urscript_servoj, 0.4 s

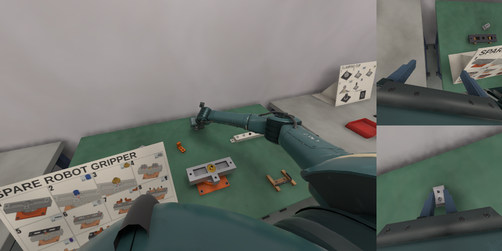R joints 63 34 -84 67 -135 48 54, 654 -248 882, 56 -4 -82, -9 -100 -1, 22. L joints 134 123 -108 120 -91 90 -17, 305 498 1113, 47 -15 -87, -29 -96 0, 110. Torso joints 491. Base. Head -17 43. Camera 109 -24 1424, 70 -22 -68, -29 -96 0
servoj([1.1063, 0.5939, -1.4737, 1.1705, -2.3579, 0.8419, 0.9444]) # right
rq_move(204) # right
servoj([2.3304, 2.1509, -1.8806, 2.0968, -1.5929, 1.5745, -0.2921]) # left
rq_move(0) # left
set_torso([0.491])
set_base([0.000, 0.000, 0.0000])
set_head([-0.2987, 0.7494])

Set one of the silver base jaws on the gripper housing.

servoj([1.1239, 0.6241, -1.4788, 1.2216, -2.3411, 0.8550, 0.9368]) # right
rq_move(255) # right
servoj([2.3298, 2.1541, -1.8816, 2.0977, -1.5941, 1.5730, -0.2942]) # left
set_torso([0.492])
